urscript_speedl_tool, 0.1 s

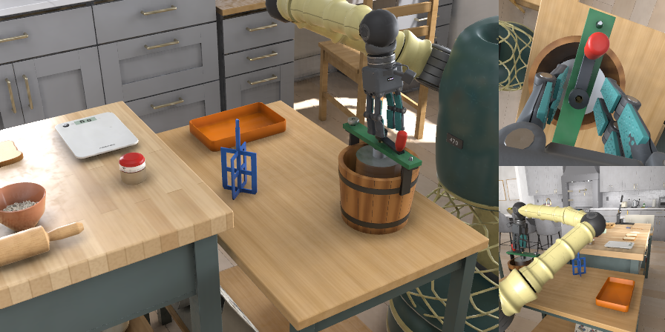R 307 745 1457, 11 98 -17, -86 1 -50, 46. Camera 1010, -1 50 86, 100 2 0

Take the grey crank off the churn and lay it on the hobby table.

speedl(in_tool([-0.005, -0.001, 0.033, 0.00, 0.00, 0.00]), a=5)
rq_move(151)
